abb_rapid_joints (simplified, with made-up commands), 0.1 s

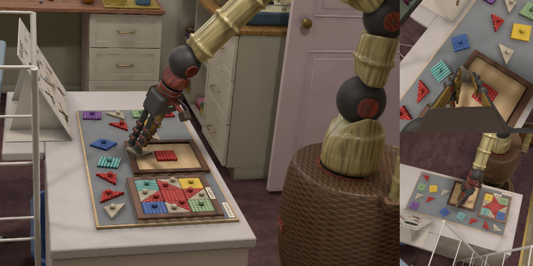R joints 3 -6 49 95 -35 25 74, 593 -95 59, 34 -26 -90, -72 -68 -8, 26. Torso joints 182. Camera 698 1558 795, -15 -91 -39, -99 12 8
MoveAbsJ [3.1,-6.5,49.4,95.0,-35.0,24.5,74.4], v10, fine, tool0;
g_MoveTo 25.7;
Set_torso [181.7];

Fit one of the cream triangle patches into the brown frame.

MoveAbsJ [2.9,-6.7,50.7,94.7,-36.9,23.9,76.3], v60, fine, tool0;
g_MoveTo 7.8;
